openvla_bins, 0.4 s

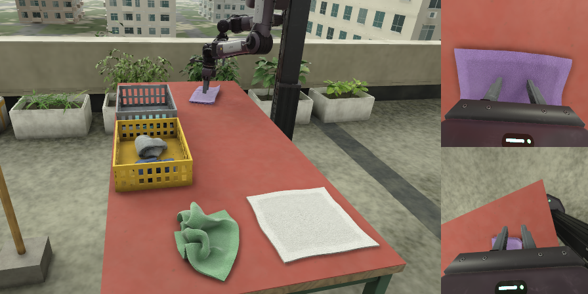R -3 -486 1921, -10 88 47, 99 12 -1, 28. L -79 -308 1770, -14 87 47, 14 -45 88, 53. Base. Camera 1391, 5 -88 -47

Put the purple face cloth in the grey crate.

128 128 128 128 128 128 64 128 135 132 129 130 128 123 128 128 128
